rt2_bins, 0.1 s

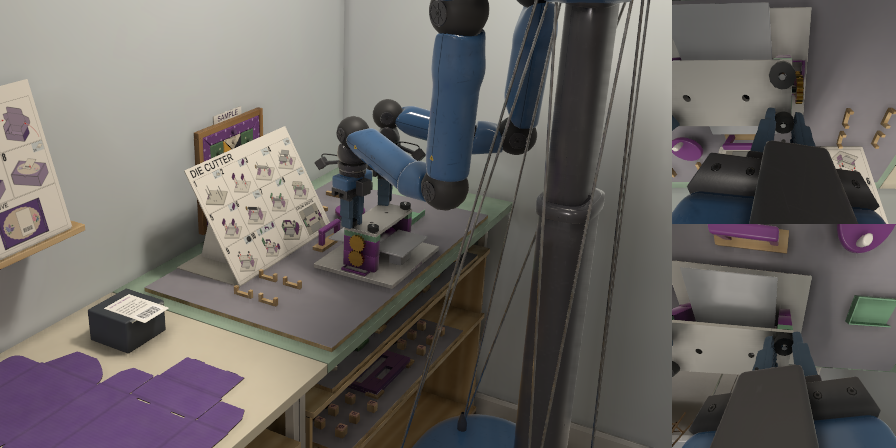R 379 -82 144, 0 0 -100, 28 -96 0, 25. L 378 88 143, -1 0 -100, 20 98 0, 25. Base. Camera -625 1845 1001, 47 -79 -39, -86 -52 1

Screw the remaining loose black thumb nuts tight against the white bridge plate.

0 128 128 128 128 128 128 147 128 128 128 128 127 127 147 128 128 128
